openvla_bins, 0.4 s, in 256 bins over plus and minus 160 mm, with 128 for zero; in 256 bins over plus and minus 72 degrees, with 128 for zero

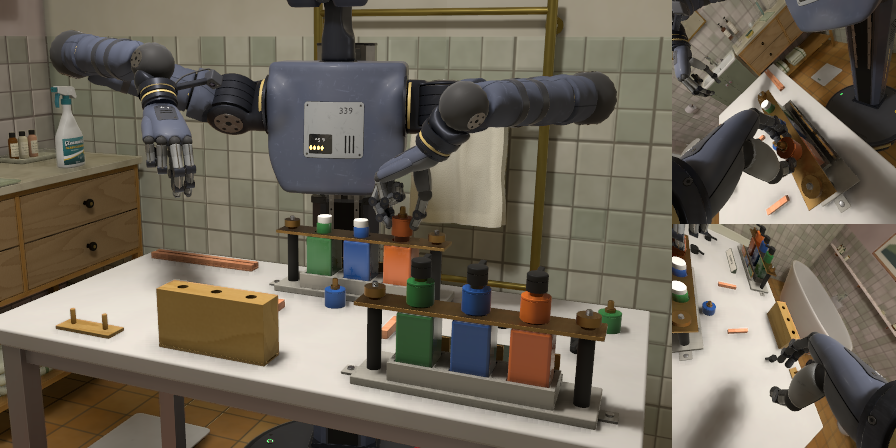R -260 -64 1250, 0 97 23, 39 21 -90, 39, tips 15 20 124, 24 73 125, 6 74 126, -10 41 66, -22 39 60. L 110 -5 1234, 1 96 27, 85 14 -51, 27, tips 15 -28 124, 24 -70 125, 6 -68 125, -11 -43 56, -22 -42 51. Base. Camera 1277, 0 -97 -24

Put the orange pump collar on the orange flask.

128 128 128 128 128 128 103 128 128 128 128 128 128 128 128 128 128 128 128 128 128 128 126 128 128 127 204 147 31 128 128 128 128 128 128 127 129 127 128 128 128 128 128 128 128 128 128
